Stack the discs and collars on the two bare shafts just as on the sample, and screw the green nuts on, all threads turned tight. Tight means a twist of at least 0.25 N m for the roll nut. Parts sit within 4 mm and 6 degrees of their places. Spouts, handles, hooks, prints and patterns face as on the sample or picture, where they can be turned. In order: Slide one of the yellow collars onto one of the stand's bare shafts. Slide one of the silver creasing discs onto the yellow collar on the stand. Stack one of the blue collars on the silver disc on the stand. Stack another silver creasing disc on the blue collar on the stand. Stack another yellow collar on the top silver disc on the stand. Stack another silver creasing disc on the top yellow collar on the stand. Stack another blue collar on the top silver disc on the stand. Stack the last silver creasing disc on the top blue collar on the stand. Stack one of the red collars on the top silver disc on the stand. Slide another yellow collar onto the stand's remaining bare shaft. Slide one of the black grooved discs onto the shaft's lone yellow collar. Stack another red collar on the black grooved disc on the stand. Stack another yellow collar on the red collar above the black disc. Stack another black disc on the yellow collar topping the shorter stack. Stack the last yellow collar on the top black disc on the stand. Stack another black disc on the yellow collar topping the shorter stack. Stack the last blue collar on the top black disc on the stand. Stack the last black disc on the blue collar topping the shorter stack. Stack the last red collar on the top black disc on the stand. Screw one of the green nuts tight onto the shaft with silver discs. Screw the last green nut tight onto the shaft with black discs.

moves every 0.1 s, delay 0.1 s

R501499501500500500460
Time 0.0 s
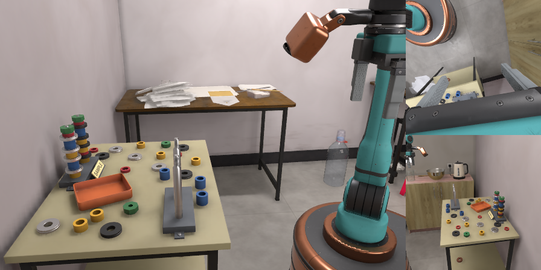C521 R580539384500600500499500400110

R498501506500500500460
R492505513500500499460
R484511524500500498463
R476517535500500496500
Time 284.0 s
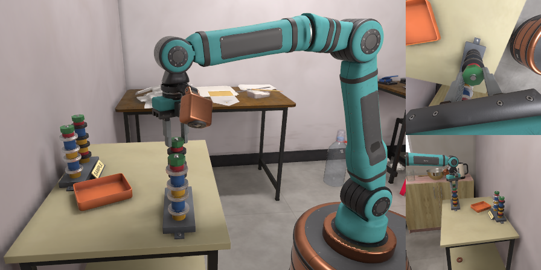C521 R484579438500600500589500546038

R501499502500568500500
R501499502499568500500
R502499502499568500500
R502499502499568500500
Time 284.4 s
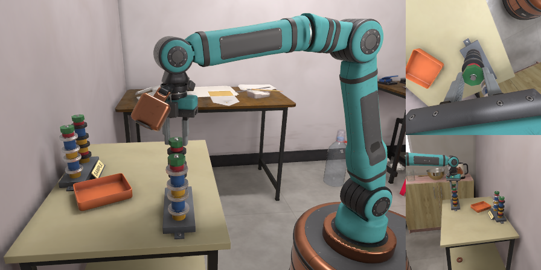C521 R484579438500600500596500470038

R502499502499568500500
R502499502499568500500
R502499502500568500500
R502499501500568500500
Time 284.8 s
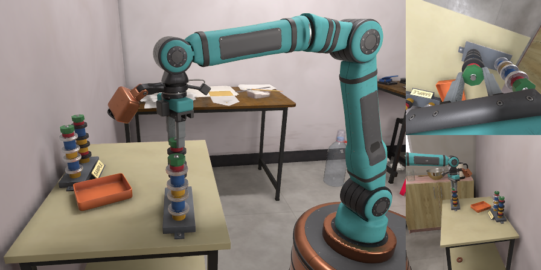C521 R484579438500600500548500412038

R502499501500568500500
R502499501500568500500
R502499501500568501500
R502499501500568501500
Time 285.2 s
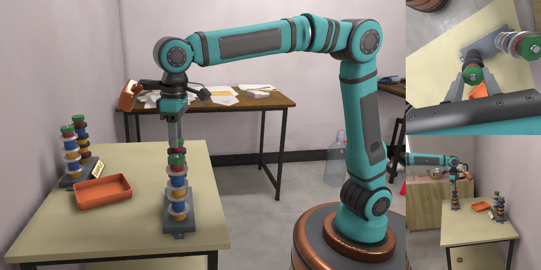C521 R484579439500600500472500404038

R502499501500568501500
R502499501500568501500
R502499501500568500500
R502499501500566500500
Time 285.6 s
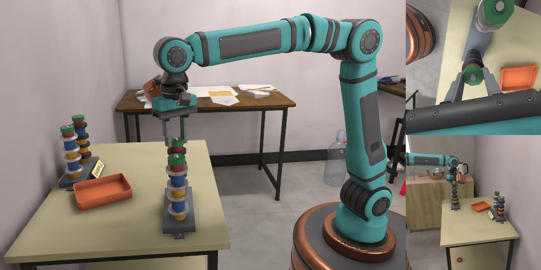C521 R484579439500600500413500451038

R502499501500557500500
R501499501500545500500
R501498501500528500500
R501499501500516500490
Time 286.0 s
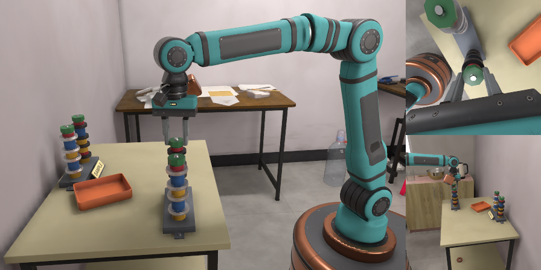C521 R484579439500600500401500514039

R501499501500508500490
R502499501500504500490
hold
hold
hold
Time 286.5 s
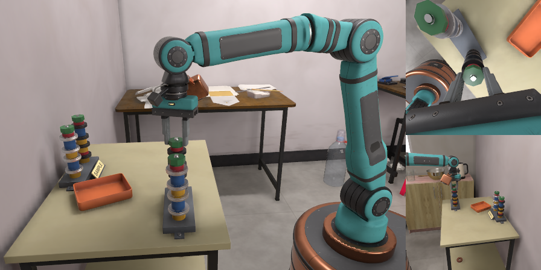C521 R484579438500600500403500526040

hold
R501499501500502500513
hold
hold
R501498501
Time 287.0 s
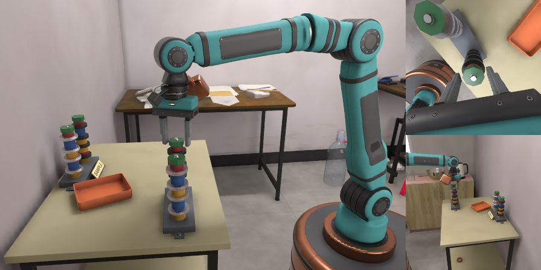C521 R484579439500600500404500527053

hold
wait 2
R501489501
R501478501
R501465501
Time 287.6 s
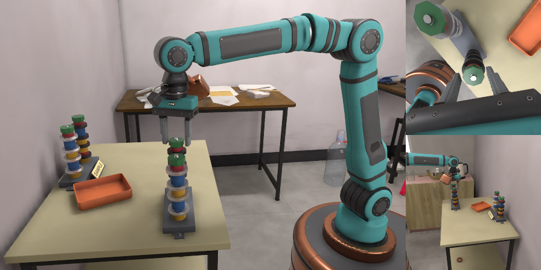C521 R484578439500600500404500527053

R501457501
R501456501
R501458501
R501466501
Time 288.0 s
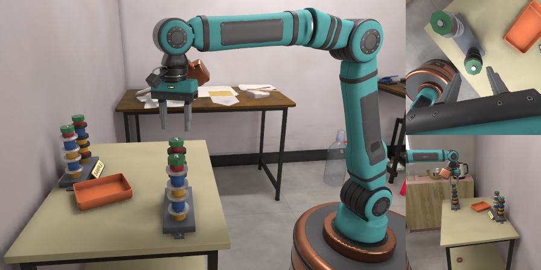C521 R484566439500600500404500528053

R501474501
R501484501
hold
hold
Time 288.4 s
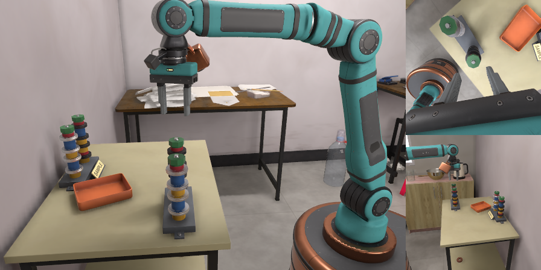C521 R484557439500600500404500527053

hold
hold
hold
hold
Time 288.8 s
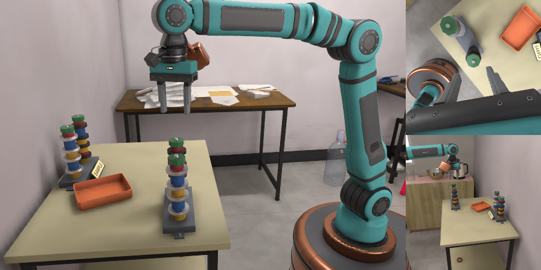C521 R484557439500600500404500527053

hold
hold
hold
hold
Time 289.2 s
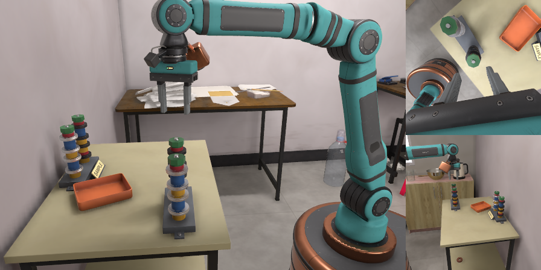C521 R484557439500600500404500527053

done
